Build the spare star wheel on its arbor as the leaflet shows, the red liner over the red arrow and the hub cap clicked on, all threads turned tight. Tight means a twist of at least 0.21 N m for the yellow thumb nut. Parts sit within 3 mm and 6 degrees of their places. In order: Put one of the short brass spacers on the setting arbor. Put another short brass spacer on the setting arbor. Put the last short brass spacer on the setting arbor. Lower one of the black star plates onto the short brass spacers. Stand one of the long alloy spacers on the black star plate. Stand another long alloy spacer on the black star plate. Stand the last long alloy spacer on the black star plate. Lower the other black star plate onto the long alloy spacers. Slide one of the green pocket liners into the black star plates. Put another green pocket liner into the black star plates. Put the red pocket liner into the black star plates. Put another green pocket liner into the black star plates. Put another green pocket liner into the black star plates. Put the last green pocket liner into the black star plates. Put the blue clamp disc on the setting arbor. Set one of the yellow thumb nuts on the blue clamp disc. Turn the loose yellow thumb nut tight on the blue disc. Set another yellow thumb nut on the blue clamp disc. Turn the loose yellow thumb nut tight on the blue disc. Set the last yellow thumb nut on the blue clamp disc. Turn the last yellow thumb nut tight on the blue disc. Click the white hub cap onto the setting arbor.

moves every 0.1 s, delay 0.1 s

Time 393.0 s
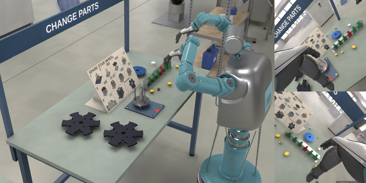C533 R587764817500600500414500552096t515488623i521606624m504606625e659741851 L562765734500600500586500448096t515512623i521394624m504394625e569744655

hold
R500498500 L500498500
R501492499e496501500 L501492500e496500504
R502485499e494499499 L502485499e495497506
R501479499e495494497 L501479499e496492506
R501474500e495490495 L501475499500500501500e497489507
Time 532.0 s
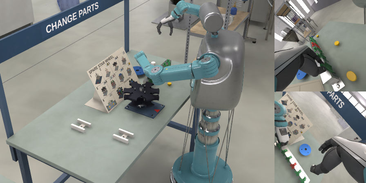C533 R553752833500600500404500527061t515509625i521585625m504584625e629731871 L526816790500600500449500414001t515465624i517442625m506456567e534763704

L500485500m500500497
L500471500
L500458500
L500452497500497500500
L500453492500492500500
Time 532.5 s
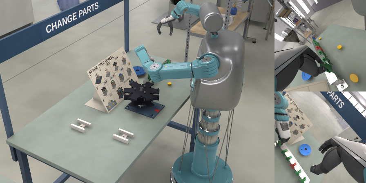C533 R553752833500600500404500527061t515509625i521585625m504584625e629731871 L526802790500600500450500413001t515465624i517442625m506456563e532757703

L499460483499483500500e488479470
L499468473500472500500e487480455
L499476464500468500500
L500480459500471499500t505473488m500499499
L501485456500477499500
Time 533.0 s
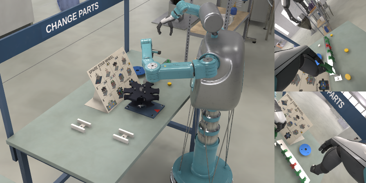C533 R553752833500600500404500527061t515509625i521585625m504584625e629731871 L525784776499600500489500401001t515465624i517442625m506456563e526747685

R500500500 L502489452500481499500
L502491450500483499500
L502492450500484499500
L503494454499481500500
L504498460499475500500e513492465
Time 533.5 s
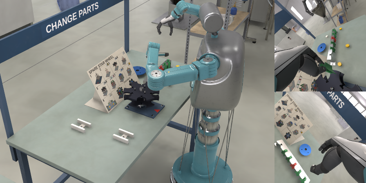C533 R553752833500600500404500527061t515509625i521585625m504584625e629731871 L526778751500600501524501403001t515465624i517442625m506455563e529744658

L503504472499477500500
L502513485500486499500
L501517495500494499500
L500515499
L500510501
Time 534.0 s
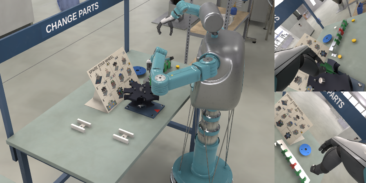C533 R553752833500600500404500527061t515509625i521585625m504584625e629731871 L527783740500600500549500413001t515465624i517442625m506455563e533744646

hold
Lt506473488
hold
hold
L500500500500498500500
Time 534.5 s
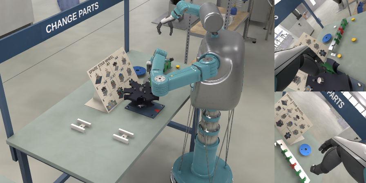C533 R553752833500600500404500527061t515509625i521585625m504584625e629731871 L527785741500600500549500413001t517465624i517442625m506455563e533745647

L500501500501495501500
L500503500502495501500
L500505500
L500506500500499500500
L501506500
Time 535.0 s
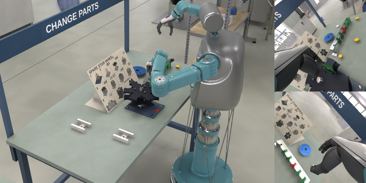C533 R553752833500600500404500527061t515509625i521585625m504584625e629731871 L527786741499600502554502416001t518465624i517442625m506455563e533746646

L500506500
L500508500t502473488
L500509500
L500499499
hold
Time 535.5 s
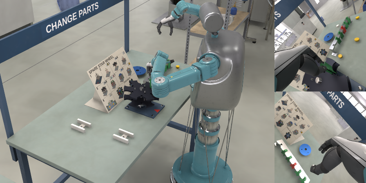C533 R553752833500600500404500527061t515509625i521585625m504584625e629731871 L527788741499600502554502416001t518464624i517442625m506455563e534748647

hold
hold
hold
hold
L500496499
L500492499
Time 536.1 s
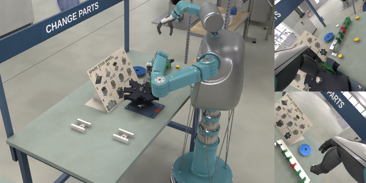C533 R553752833500600500404500527061t515509625i521585625m504584625e629731871 L527787741499600502554502416001t518464624i517442625m506455563e533747647

L500493500
hold
hold
Lt501474488i505528486
hold
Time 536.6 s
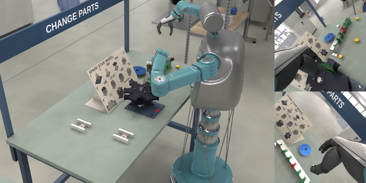C533 R553752833500600500404500527061t515509625i521585625m504584625e629731871 L527785741499600502554502416001t518464624i517442625m506455563e533746647

L499502500501505501500
L499503500501508502500
L499505499500506501500
L500505499
L500506500
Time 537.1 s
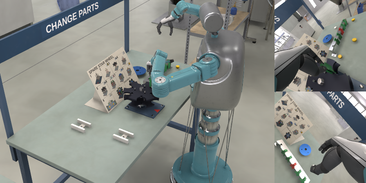C533 R553752833500600500404500527061t515509625i521585625m504584625e629731871 L527786741498600502548503412001t517464624i516442625m506455562e534747645

L500506500
L500506500
L500506500
L500506500
L500507500500500500500
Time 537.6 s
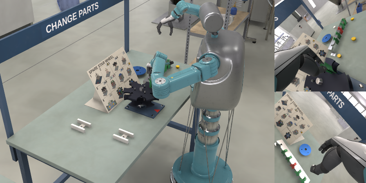C533 R553752833500600500404500527061t515509625i521585625m504584625e629731871 L527789741498600503547503412001t517464624i516442625m506455562e534748645

L500508500
L500500499
L500499499t501474489
hold
hold
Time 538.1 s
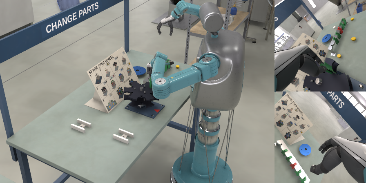C533 R553752833500600500404500527061t515509625i521585625m504584625e629731871 L527789741498600503547504412001t517464623i516442625m506455562e534748645

hold
hold
L499494499
L499487499499501500500
L499488499
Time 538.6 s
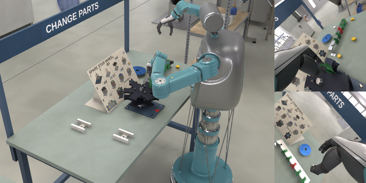C533 R553752833500600500404500527061t515509625i521585625m504584625e629731871 L527787740498600502547503412001t516465624i516442625m506455562e534748645

L500495500
hold
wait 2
L501501501501501499500
L501503501
L500505501501501499500
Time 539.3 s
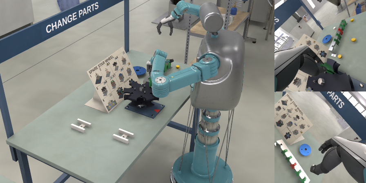C533 R553752833500600500404500527061t515509625i521585625m504584625e629731871 L527785741498600502546503411001t516465624i516442625m506455562e534747645

L500506500
L500506500
L500506500t501473489
L500506500
L500505500
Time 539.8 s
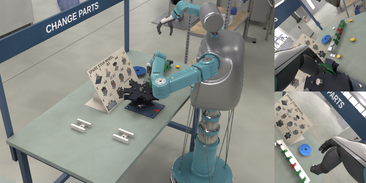C533 R553752833500600500404500527061t515509625i521585625m504584625e629731871 L527788741499600503545503411001t516465624i516442625m506455562e535748645

L500505500
L500506500
L500506500
L500506500
L500506500
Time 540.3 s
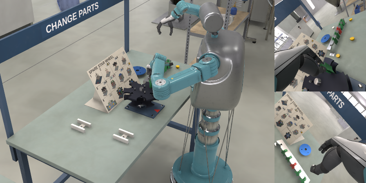C533 R553752833500600500404500527061t515509625i521585625m504584625e629731871 L527791741499600503545503411001t515465624i516442625m506455562e535750645

L500506500
L500506500
L500506500
L500506500
L500506500
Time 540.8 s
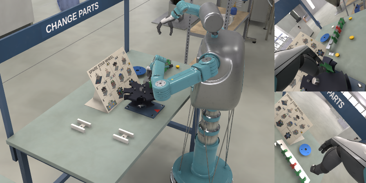C533 R553752833500600500404500527061t515509625i521585625m504584625e629731871 L527794741499600503545503411001t515465624i516442625m506455562e535752644

L500506500
L500506500
L500506500
L500506500
L500506501
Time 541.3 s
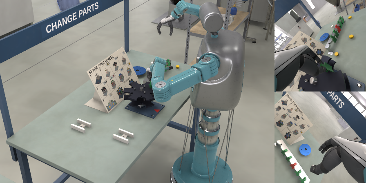C533 R553752833500600500404500527061t515509625i521585625m504584625e629731871 L527797741499600503545503411001t515465624i516442625m506455562e536753644

L499506500
L498506500501500498500
L498506499
L499506500
L500506500
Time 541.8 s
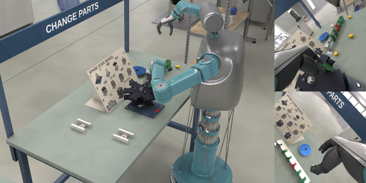C533 R553752833500600500404500527061t515509625i521585625m504584625e629731871 L527800741501600504546503411001t515465624i516442625m506455562e537755644

L500505500
L500503500
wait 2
Lt502476490i505526488
Lt501489496i502512496
Lt500501500i500499500
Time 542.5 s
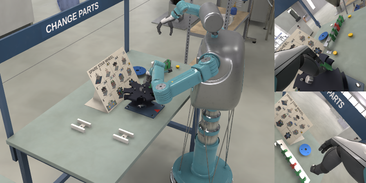C533 R553752833500600500404500527061t515509625i521585625m504584625e629731871 L527802741501600504546503411002t516465624i516442625m506455562e537756644

hold
Lt500501500i500499500
Lt500502500i500498500
Lt500503500i500497500
Lt499507500i499493500m500501505
Lt499505500i499495500m500501504
Lt500503500m500501507
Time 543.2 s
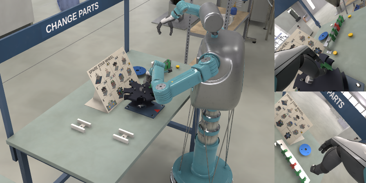C533 R553752833500600500404500527061t515509625i521585625m504584625e629731871 L527802741501600504545503411012t515472624i515435626m506456565e537756644

hold
Lm500499504
Lm500499503
Lm500500502
Lm500500502
L500493500
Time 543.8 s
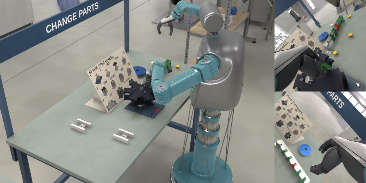C533 R553752833500600500404500527061t515509625i521585625m504584625e629731871 L527802741501600504545503411014t515473624i515433626m507456572e537756644

L500483501m500500502
L501477507500503500500
L502477516500507500500e489486515
L502488529499513500500
L504502541499519500500
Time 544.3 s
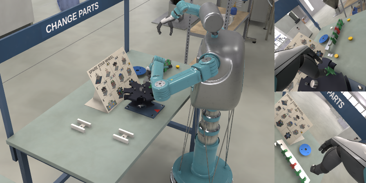C533 R553752833500600500404500527061t515509625i521585625m504584625e629731871 L527794744501600504541503409014t515473624i515433626m507456574e534752647

L505511548499523500500
L505513550500523501500
L505513550500523501500
L505513549500523501500
L504513549500523501500
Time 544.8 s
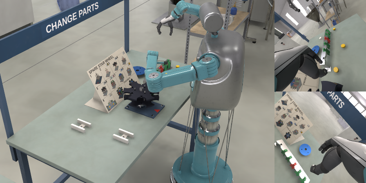C533 R553752833500600500404500527061t515509625i521585625m504584625e629731871 L530798768502600502503502400014t515473624i515433626m507456574e528754671

L504513550500523501500
L504513550500523501500
L504513549500522502500
L504510541500519502500e517496555
L503507530500514501500e516492543
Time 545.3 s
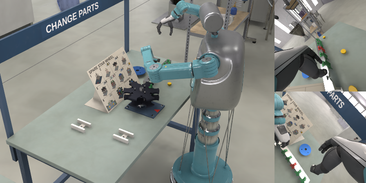C533 R553752833500600500404500527061t515509625i521585625m504584625e629731871 L532805794501600500462500408014t515473624i515433626m507456574e532757703

L500504516500508501500e510493525
L499502506e505498509
Le501500500
hold
hold
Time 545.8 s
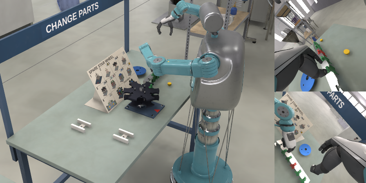C533 R553752833500600500404500527061t515509625i521585625m504584625e629731871 L533807803500600500449500414014t515473624i515433626m507456574e537755716

L500500500
L500501500
L500505500
L500510500
L501516500
L501519500
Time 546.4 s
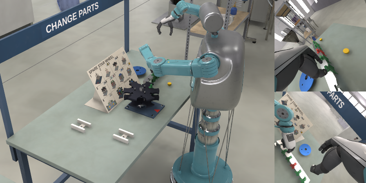C533 R553752833500600500404500527061t515509625i521585625m504584625e629731871 L533810803500600500449500414014t515473624i515433626m507456574e537756716

L500516500
L500510500
hold
hold
L500500500
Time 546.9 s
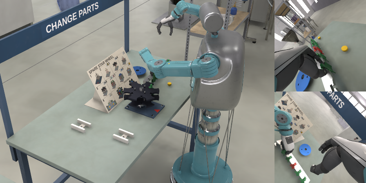C533 R553752833500600500404500527061t515509625i521585625m504584625e629731871 L533816803500600500449500414014t515473624i515433626m507456574e539759716

hold
Lt500497500i500505500
Lt500495500i501506500
Li501506500
Lt500496500i501506500
Lt500496500i500506500
Lt500496500i501506500
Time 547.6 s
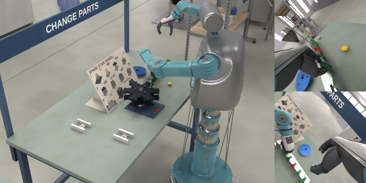C533 R553752833500600500404500527061t515509625i521585625m504584625e629731871 L533816803500600500449500414005t515468624i516441626m507456574e539759716

Lt500494498i501508497
Lt501483494i503518492m500500497
Lt503473489i505527486
Lt504472488i506528486m500500497
Lt504472488i506528486m500500497
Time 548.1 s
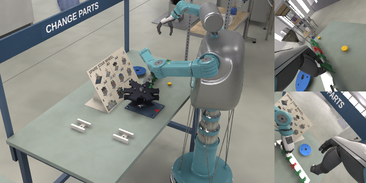C533 R553752833500600500404500527061t515509625i521585625m504584625e629731871 L533816803500600500449500414002t515466624i516444625m507456572e539759716

Lm500500497
Lm500500497
Lm500500497
hold
Lm500500497
L500497499
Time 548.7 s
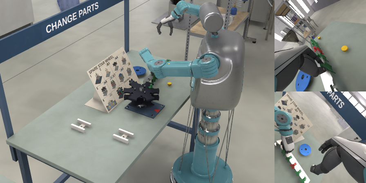C533 R553752833500600500404500527061t515509625i521585625m504584625e629731871 L533816803500600500449500414001t515466624i516443625m507456567e539759716

L500488499m500500497
L500476500e493485496
L500461500e491477496
L499453498500498500500e490473493
L497456493500492500500e487473484
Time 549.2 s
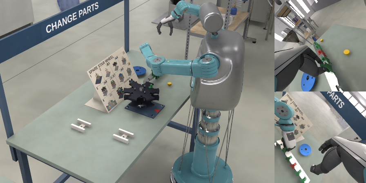C533 R553752833500600500404500527061t515509625i521585625m504584625e629731871 L533804803500600500450500414002t515466624i516443625m507456563e536754715

L494466486500484500500e484476473
L490478477500474500500e482479460
L487486469500466500500e483479453
L487490466500462499500e487478454
L487490467501462499500e492478461
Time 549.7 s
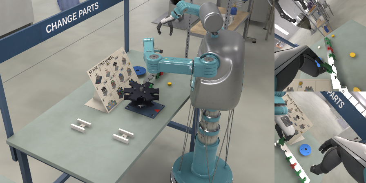C533 R553752833500600500404500527061t515509625i521585625m504584625e629731871 L528790791499600500490500400001t515466624i516443625m507456563e528741699

L487490467500462499500
L487490467500461499500
L487491467500461499500
L486490467500461499500
L486490467500462500500
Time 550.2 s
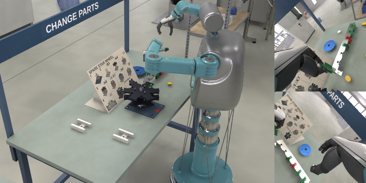C533 R553752833500600500404500527061t515509625i521585625m504584625e629731871 L521785774500600500557500418001t515466624i516443625m507456563e525732682

L486490467500462500500e501489491
L486490467499461500500e501489496
L486491468499462500500e501490499
L487493469499463499500e501489499
L489497473499468499500e501490501
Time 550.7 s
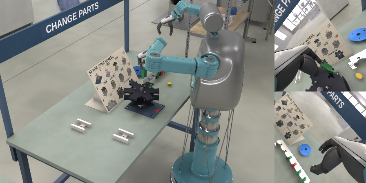C533 R553752833500600500404500527061t515509625i521585625m504584625e629731871 L514780756500600500596500473001t515466624i516443625m507456563e526727677

L493506483499480500500e500498502
L497515493499491500500e499506502
L500516498e499508502
L500512500e499506501
L500507500500500500500e500501502
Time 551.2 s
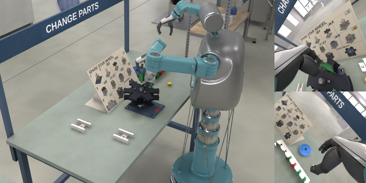C533 R553752833500600500404500527061t515509625i521585625m504584625e629731871 L511784750500600500600500499001t515466624i516443625m507456563e526727677

Le500501500
hold
hold
L500500500500499500500
L499502500500498500500
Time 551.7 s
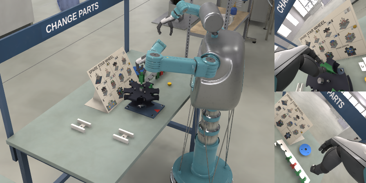C533 R553752833500600500404500527061t515509625i521585625m504584625e629731871 L511785750500600500600500499001t515466624i516443625m507456563e526728677

L499503500500497500500
L500505500
L500506500
L500506500
L500506500
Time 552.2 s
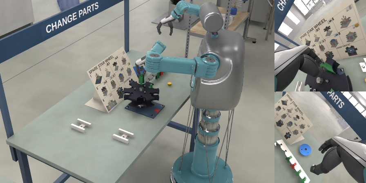C533 R553752833500600500404500527061t515509625i521585625m504584625e629731871 L511787750500600500600500502001t515466624i516443625m507456563e526729678

L500506500
L500506500
L500506500
L500506500
L500505500
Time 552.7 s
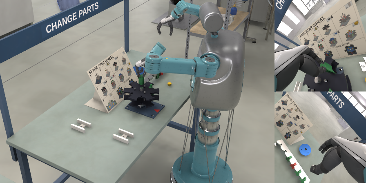C533 R553752833500600500404500527061t515509625i521585625m504584625e629731871 L511791750500600500600500502001t515466624i516443625m507456563e525731678

L501505500
L501506500
L500506501
L499506501
L500506500
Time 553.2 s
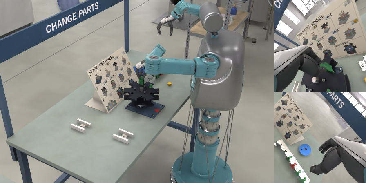C533 R553752833500600500404500527061t515509625i521585625m504584625e629731871 L511794750500600500600500502001t515466624i516443625m507456563e525733679

L500506499
L500506500
L500506500e500500500
L500506500
L500505500501500500500
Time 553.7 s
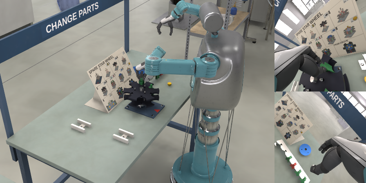C533 R553752833500600500404500527061t515509625i521585625m504584625e629731871 L511797750500600500600500502001t515466624i516443625m507456563e525734679

L500506500
L500506500
L500506500
L500505499501500500500
L500505498503500500500
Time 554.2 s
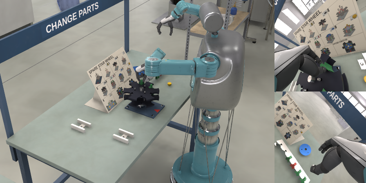C533 R553752833500600500404500527061t515509625i521585625m504584625e629731871 L511800750500600501600500502001t515466624i516443625m507456563e525736679

L500506498
L500506500500500500500
L500505501
L500503501499500500500
hold
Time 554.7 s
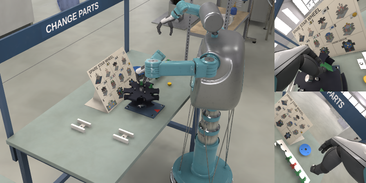C533 R553752833500600500404500527061t515509625i521585625m504584625e629731871 L511803750500600502600500502001t515466624i516443625m507456563e525738678

hold
hold
Rt500496500i499505501m500491498
Rt500488501i497512501m500473484
Rt500482499i495517499m501464465
Rt501484498i496513498m502472455
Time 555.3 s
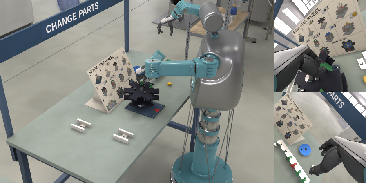C533 R553752833500600500404500527064t515501626i519595626m504564615e629731871 L511803750500600502600500502001t515466624i516443625m507456563e525738678

Ri498508498
Rt500495499i499503499
Rm500499495
hold
R498504500500496500500t500506501i500495501m500500499 Lt502484495i503516494
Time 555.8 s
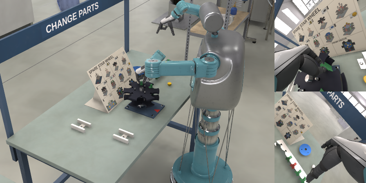C533 R553752833500600500404500527072t515487623i515605624m506544575e629731871 L511803750500600502600500502001t515466624i516443625m507456563e525738678

R494513499500489500500t500511502i500489502 Lt500498500i500502500
R490524497500479500500t500514501i500488501 L500501500t500501500i500499500
R485535496500468500500t500511501i500488500 Lt500501500i500499500
R482542496500462500500i500489500 Lt500502499i500499499
R481545496500460500500i500489500 Lt500502499i499498499
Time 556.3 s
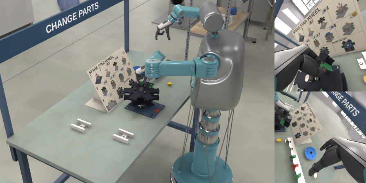C533 R548764832501600500400501491048t515503627i515589626m506544574e631734871 L511803750500600502600500502005t515468624i516441626m507456563e525738678

R480545495499459501500t500502498i500488500 L500495500t500507500i499492500m500501503
R480545495499459501500t500506499i500489500 L500483500i499492500m500500504
R483545496500462501500t500509500i500488500 L500471495t500503501m500500504e500481492
R489544496501465501500t500510500i500494500e473516495 L500463485i500498500m499500507e502476481
R501542497501472501500t500510500i500494500 L501462472t500499500e504477467
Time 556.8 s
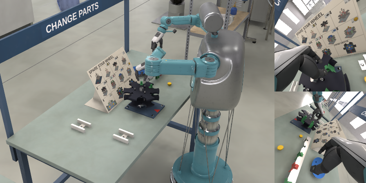C533 R538788829501600499431500428032t515511625i516571626m506544574e622742870 L511795748500600502600500502015t515474624i515433625m507456568e525734677

R516540498500483501500t500510500 L501465461500501500500m500500505e508480456
R526536499500492500500t500511500 L502468455500502500500i500501500e512485450
R526527499t500505499i500493498m500500499 L502469453499503500500e517486447
R519517499t500501500i500499500m501500500 L501470453499505499500e523487447
R509507500t500502500i500499500m501500500 L501469453499506499500
